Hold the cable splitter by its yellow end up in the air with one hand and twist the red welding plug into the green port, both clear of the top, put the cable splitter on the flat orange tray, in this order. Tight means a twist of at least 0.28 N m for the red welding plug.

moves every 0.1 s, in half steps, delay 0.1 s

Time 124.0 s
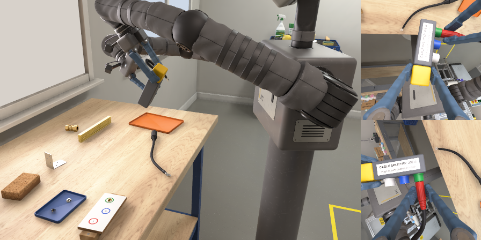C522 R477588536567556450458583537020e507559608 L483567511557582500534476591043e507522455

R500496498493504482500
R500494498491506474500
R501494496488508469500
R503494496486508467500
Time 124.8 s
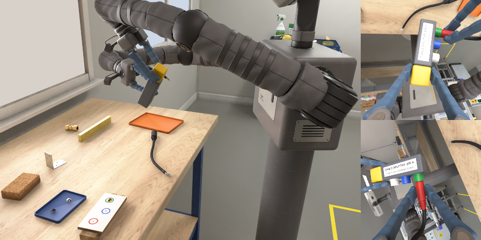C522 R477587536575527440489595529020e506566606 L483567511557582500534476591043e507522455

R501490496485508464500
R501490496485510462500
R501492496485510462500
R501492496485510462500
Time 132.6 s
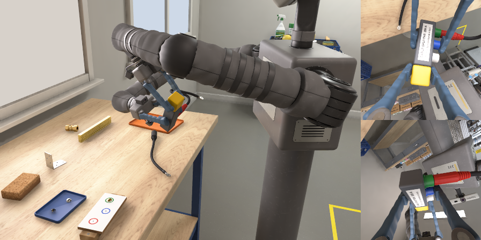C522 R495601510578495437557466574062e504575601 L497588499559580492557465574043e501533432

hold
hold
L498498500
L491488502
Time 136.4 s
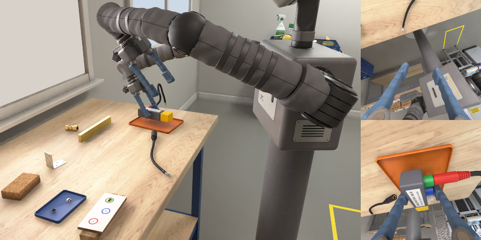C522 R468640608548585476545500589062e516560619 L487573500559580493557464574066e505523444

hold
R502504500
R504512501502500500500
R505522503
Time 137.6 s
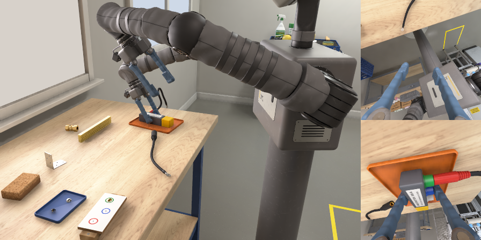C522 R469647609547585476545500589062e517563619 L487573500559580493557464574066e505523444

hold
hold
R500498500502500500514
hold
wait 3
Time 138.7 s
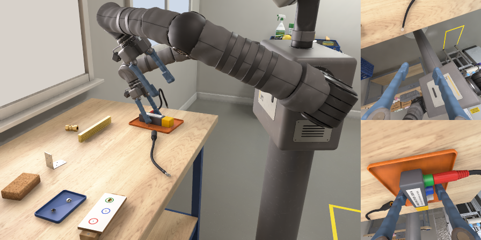C522 R469646609547585477545499589077e517563619 L487573500559580493557464574066e505523444

R489476506
R484462509
R480444510
R478430510
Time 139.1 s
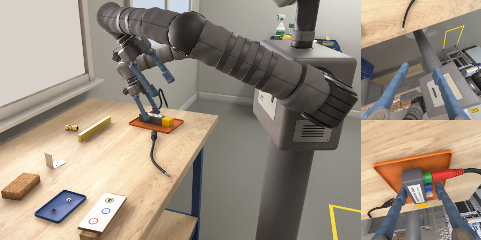C522 R467642610547585477545499589077e516561618 L487573500559580493557464574066e505523444

R480420508
R482418509
R487430505
R489448504
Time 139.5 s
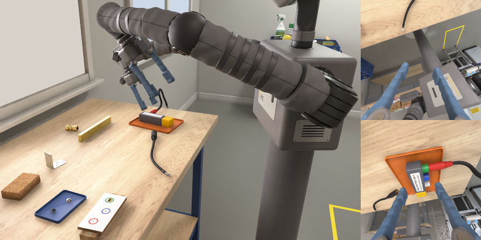C522 R463629611547585477545499589077e514555616 L487573500559580493557464574066e505523444

R493472503
R498488502
hold
hold
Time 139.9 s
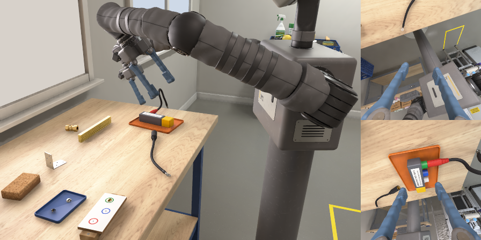C522 R462624612547585477545499589077e513552614 L487573500559580493557464574066e505523444

hold
hold
hold
R500504500
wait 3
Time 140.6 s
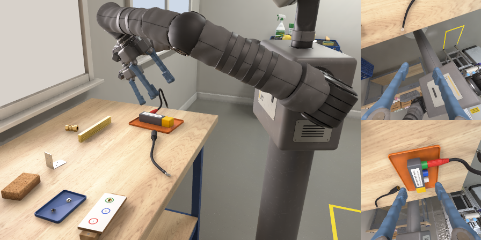C522 R462624612547585477545499589077e512552614 L487573500559580493557464574066e505523444

hold
hold
hold
hold
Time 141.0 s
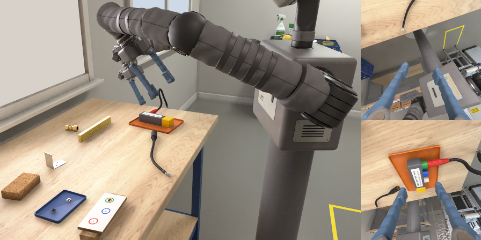C522 R462624612547585477545499589077e512552614 L487573500559580493557464574066e505523444

hold
hold
hold
hold
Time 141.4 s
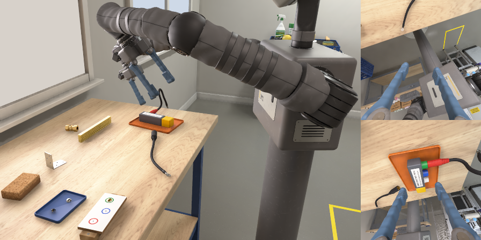C522 R462624612547585477545499589077e512552614 L487573500559580493557464574066e505523444

done
